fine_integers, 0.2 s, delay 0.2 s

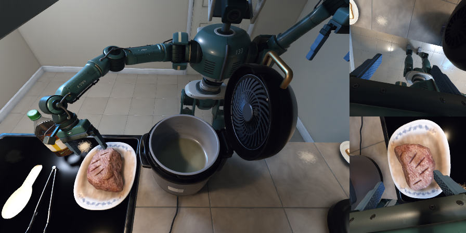R 525 -560 1100, 24 33 -91, 5 -94 -32, 110. L 387 229 1436, 0 0 -100, 0 -100 0, 110. Camera 855 -252 1684, -65 3 -76, 0 100 3
52491,-55999,109982,-27856,-152,-3470,11000,38655,22867,143559,-31415,0,-13,11000

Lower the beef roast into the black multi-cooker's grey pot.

52814,-56424,109453,-27781,484,-3521,11000,38638,22909,143554,-31416,-1,-4,11000
